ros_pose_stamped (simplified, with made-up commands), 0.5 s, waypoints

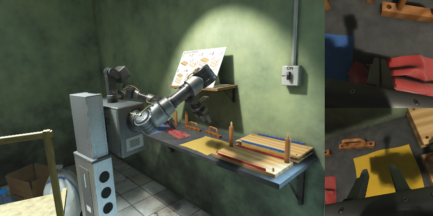R 591 -267 968, 60 -10 -79, -18 -98 0, 44. L 691 129 826, 51 -16 -85, -30 -95 0, 2. Base. Camera -683 -1139 1368, 69 70 -19, 70 -71 -6
right_pose: {position: {x: 0.5913, y: -0.2669, z: 0.9682}, orientation: {x: 0.943, y: -0.085, z: 0.320, w: 0.027}}
right_gripper: {position: 0.0440}
left_pose: {position: {x: 0.6907, y: 0.1293, z: 0.8258}, orientation: {x: 0.949, y: -0.148, z: 0.274, w: 0.042}}
left_gripper: {position: 0.0019}
base: {forward: 0.0000, left: 0.0000, turn_left: 0.000}

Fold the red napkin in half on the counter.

right_pose: {position: {x: 0.6160, y: -0.2043, z: 0.9330}, orientation: {x: 0.954, y: -0.085, z: 0.287, w: 0.026}}
right_gripper: {position: 0.0410}
left_pose: {position: {x: 0.6941, y: 0.1320, z: 0.8274}, orientation: {x: 0.954, y: -0.132, z: 0.266, w: 0.035}}
left_gripper: {position: 0.0000}
base: {forward: -0.0002, left: 0.0000, turn_left: 0.000}
